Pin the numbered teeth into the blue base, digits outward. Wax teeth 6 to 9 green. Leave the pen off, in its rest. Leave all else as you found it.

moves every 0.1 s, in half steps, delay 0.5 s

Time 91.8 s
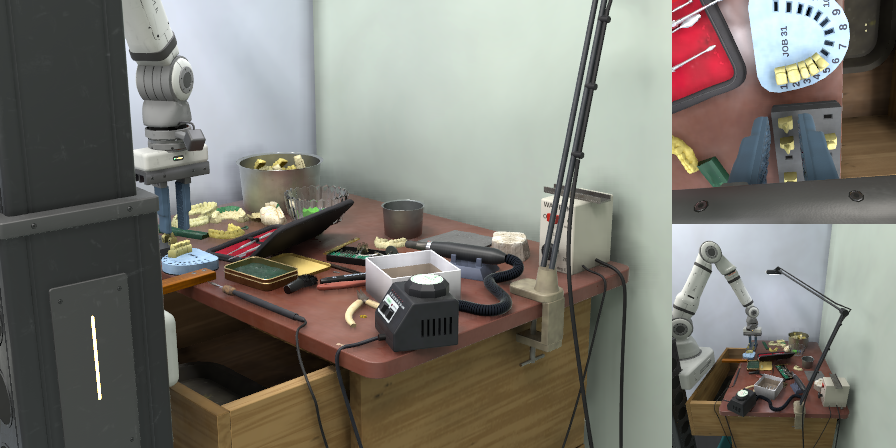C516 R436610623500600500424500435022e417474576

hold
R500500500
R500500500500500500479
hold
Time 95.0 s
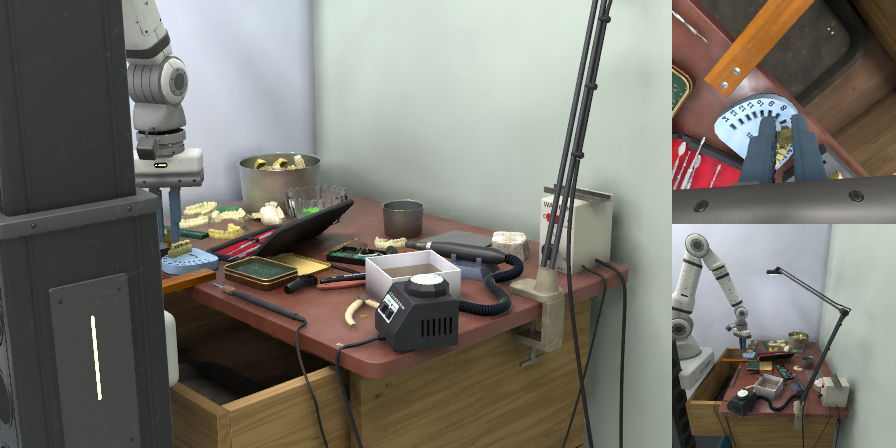C516 R437608602500600500400500495011e416469562

R502504500
R502504502
R500506502
R500508500
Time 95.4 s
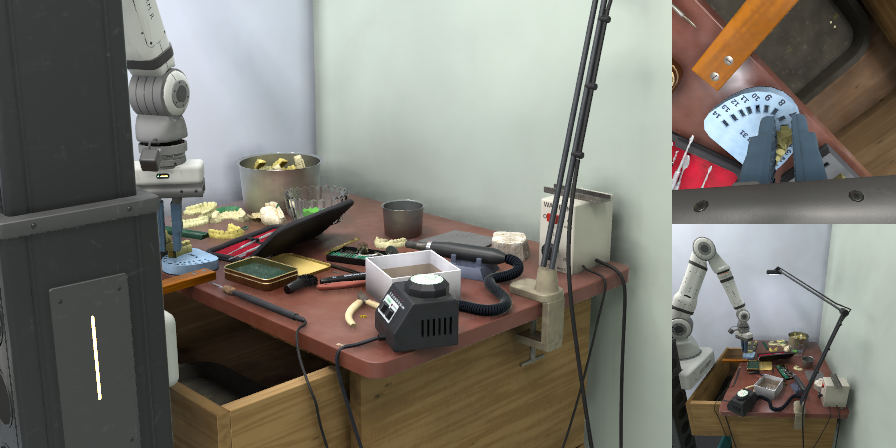C516 R437613606500600500400500494011e419471569

R500510498
R500508498
R500508500
hold
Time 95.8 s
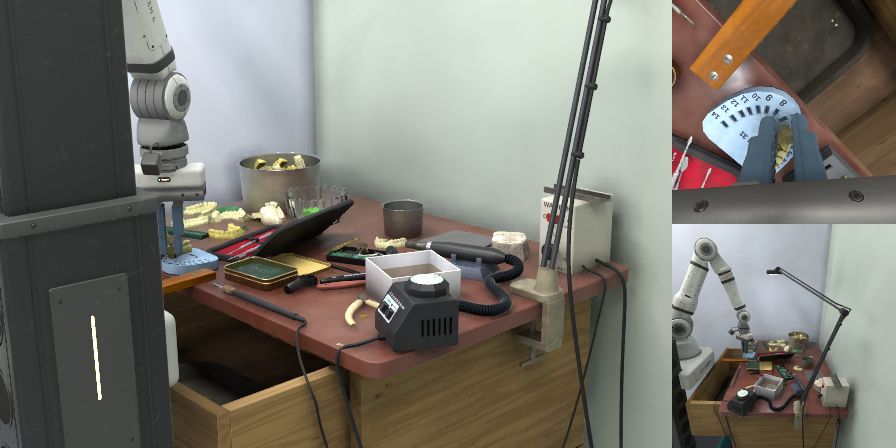C516 R437614606500600500400500494011e419472570

hold
hold
hold
R500502500500500500510
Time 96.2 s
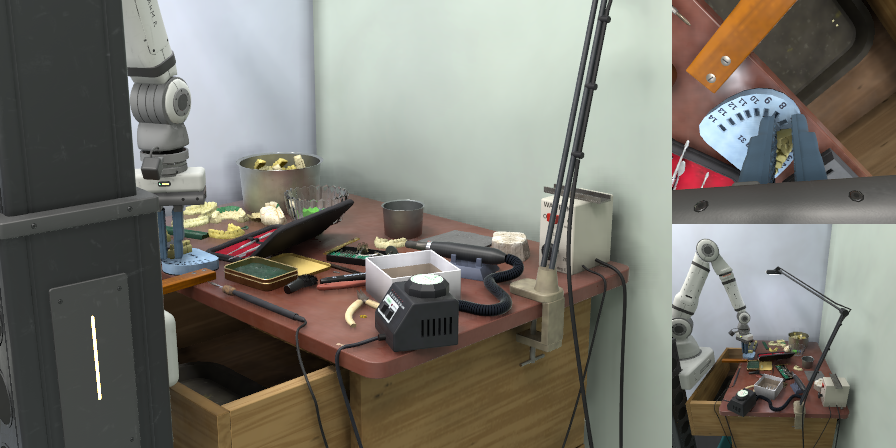C516 R437616606500600500400500494011e420473571

R500502500500500500506
hold
hold
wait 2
R500490500
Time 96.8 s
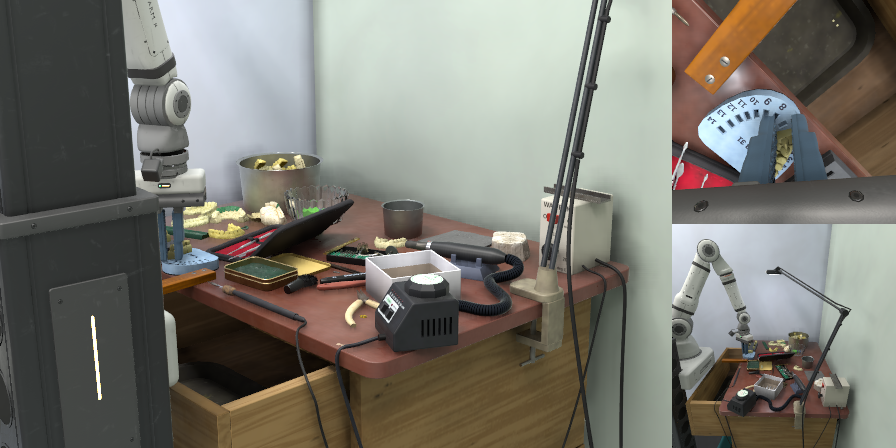C516 R437616606500600500400500494011e420473572

R500476500
R492462510500492500500
R478456526500476500500
R461464549500458500504
R445482567500442500500
